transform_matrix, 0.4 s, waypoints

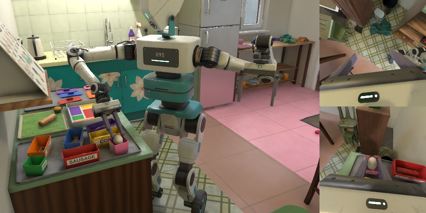R 523 -45 86, 44 65 -62, 83 -56 0, 36. L 225 499 220, 26 0 -97, 0 -100 0, 128. Base. Camera 1418 600 675, -83 -40 -39, -42 91 -2
right matrix: 0.349 0.826 0.443 0.523 0.510 -0.564 0.649 -0.045 0.786 -0.001 -0.618 0.086; gripper: 0.036
left matrix: 0.966 0.001 0.260 0.225 0.001 -1.000 0.000 0.499 0.260 0.001 -0.966 0.220; gripper: 0.128
base: 0.000 0.000 0.000

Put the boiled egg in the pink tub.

right matrix: 0.348 0.826 0.443 0.523 0.510 -0.564 0.650 -0.045 0.787 0.000 -0.617 0.054; gripper: 0.046
left matrix: 0.966 0.001 0.257 0.226 0.001 -1.000 0.001 0.499 0.257 -0.001 -0.966 0.220
